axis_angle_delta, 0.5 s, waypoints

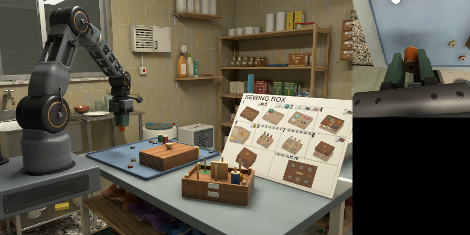R 436 187 139, 0 0 -100, 25 -97 0, 25. Base. Camera -229 -947 381, 64 75 -17, 76 -65 -2

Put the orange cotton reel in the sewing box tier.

position: 2.0 -19.5 1.5; rotation: -0.46 0.07 -0.89 1.0; gripper: 2.2
base: 0.0 0.0 0.0
